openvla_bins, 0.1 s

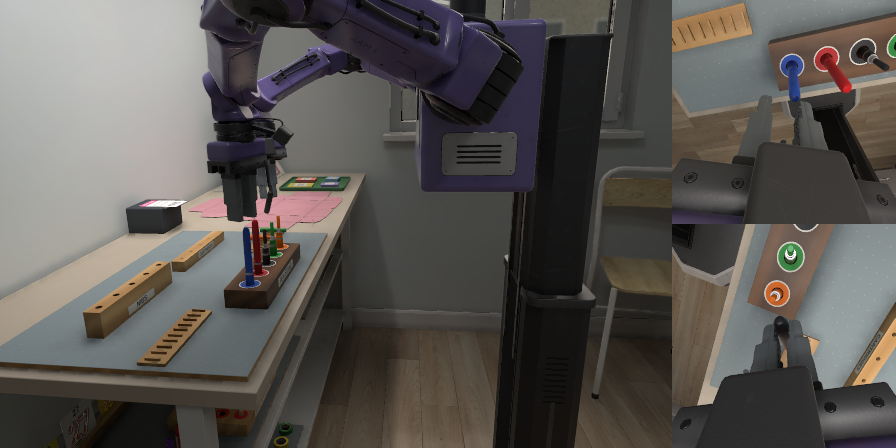R -151 -70 1093, 13 99 3, -91 13 -38, 11. L -162 -21 843, 3 96 26, 51 -24 83, 24. Base. Camera 1183, -3 -96 -26

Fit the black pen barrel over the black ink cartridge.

129 128 120 120 140 128 0 128 128 128 128 128 128 66 128 128 128
